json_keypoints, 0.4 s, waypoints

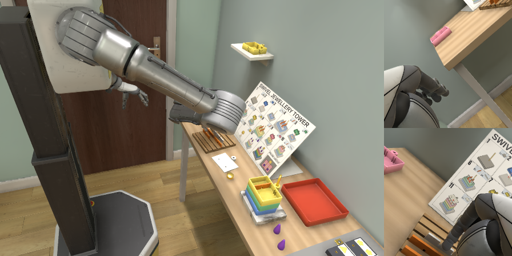R 536 -29 870, 14 1 -99, 98 11 14, 3, tips 16 37 134, 17 65 135, 7 47 80, -11 43 71. L 245 311 833, 13 5 -99, -99 5 -13, 104, tips 9 10 133, 25 -112 135, 7 -113 135, -11 -113 131. Base. Camera 101 -895 1550, 31 75 -58, 94 -33 6
{"right": {"points": [519.7, -30.2, 988.3, 525.1, -30.4, 867.9, 547.9, -27.9, 871.1], "thumb": [16.3, 36.6, 134.2], "index": [16.8, 65.1, 135.1], "middle": [7.1, 46.9, 80.3], "ring": [-10.8, 43.0, 70.8]}, "left": {"points": [229.8, 304.7, 951.6, 184.2, 313.6, 824.8, 306.7, 307.5, 840.6], "thumb": [8.8, 9.9, 133.1], "index": [24.9, -112.5, 134.8], "middle": [6.5, -112.6, 135.3], "ring": [-11.4, -113.2, 131.3]}, "base": [0.0, 0.0, 0.000]}

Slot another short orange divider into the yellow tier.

{"right": {"points": [517.0, -30.7, 952.3, 522.4, -30.7, 831.9, 545.1, -28.2, 835.1], "thumb": [16.5, 36.7, 134.2], "index": [16.6, 64.9, 135.1], "middle": [7.1, 47.0, 80.4], "ring": [-10.8, 43.0, 70.9]}, "left": {"points": [229.9, 304.8, 951.5, 184.3, 313.8, 824.8, 306.8, 307.6, 840.6]}, "base": [0.1, 0.0, 0.000]}
